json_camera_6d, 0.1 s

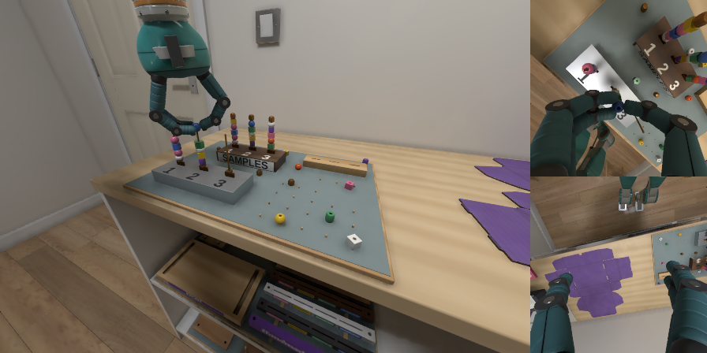R 292 -189 -64, 0 88 48, -83 -27 49, 126, tips 0 -75 146, 12 74 147, -12 74 147. L -119 -80 313, 4 79 61, 92 -27 29, 6, tips 0 14 129, 12 -9 131, -12 -10 131. Base. Head 34 29. Camera 191, 0 -88 -48
{"right": {"position": [0.292, -0.189, -0.064], "rotation": [-0.560, 0.397, -0.727, -0.829, -0.270, 0.490], "gripper": 0.126, "thumb": [0.000, -0.075, 0.146], "index": [0.012, 0.074, 0.147], "middle": [-0.012, 0.074, 0.147]}, "left": {"position": [-0.119, -0.080, 0.313], "rotation": [-0.389, -0.552, 0.738, 0.921, -0.266, 0.286], "gripper": 0.006, "thumb": [0.000, 0.014, 0.129], "index": [0.012, -0.009, 0.131], "middle": [-0.012, -0.010, 0.131]}, "base": [0.000, 0.000, 0.000], "head": [0.593, 0.504]}

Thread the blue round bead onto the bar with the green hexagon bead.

{"right": {"position": [0.292, -0.189, -0.064], "rotation": [-0.560, 0.397, -0.727, -0.829, -0.270, 0.490], "gripper": 0.126, "thumb": [0.000, -0.075, 0.146], "index": [0.012, 0.074, 0.147], "middle": [-0.012, 0.074, 0.147]}, "left": {"position": [-0.119, -0.073, 0.317], "rotation": [-0.388, -0.552, 0.738, 0.921, -0.266, 0.285], "gripper": 0.004, "thumb": [0.000, 0.013, 0.129], "index": [0.012, -0.008, 0.131], "middle": [-0.012, -0.008, 0.130]}, "base": [0.000, 0.000, 0.000], "head": [0.593, 0.503]}
